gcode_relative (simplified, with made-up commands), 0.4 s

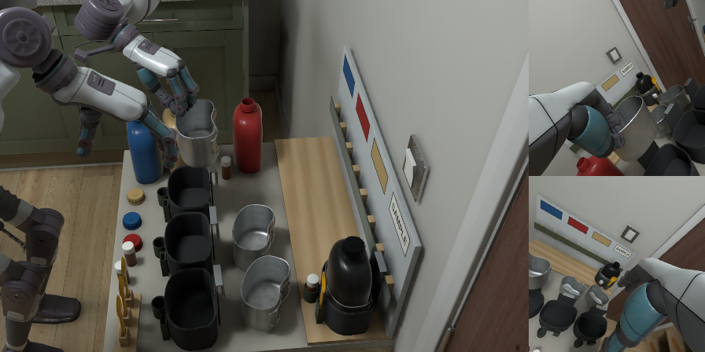R 569 -347 441, 0 0 -100, 100 0 0, 119, tips 21 -14 152, 30 130 154, 6 130 155. L 596 -37 291, 32 -12 -94, -88 32 -34, 0, tips 22 -48 153, 29 -67 154, 6 -67 155. Base. Camera 817 -1060 1102, -2 71 -70, 100 4 1

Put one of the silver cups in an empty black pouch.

T2 G91 G1 X-19.4 Y-4.7 Z-75.4 A0.1 B-0.1 C1.4 S0.0
